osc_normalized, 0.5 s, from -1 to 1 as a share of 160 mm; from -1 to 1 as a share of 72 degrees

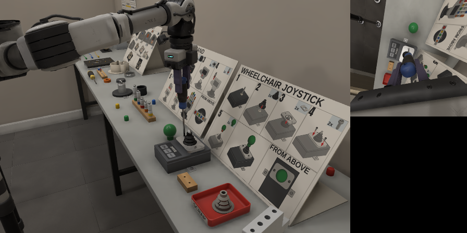R 666 -288 231, 0 1 -100, 93 38 0, 32. Base. Camera 172 -988 541, 50 75 -43, 82 -57 -4

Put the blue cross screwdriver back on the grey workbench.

[0.000, -0.003, 0.078, -0.002, -0.001, 0.067, 0.58, 0.000, 0.000, 0.000]
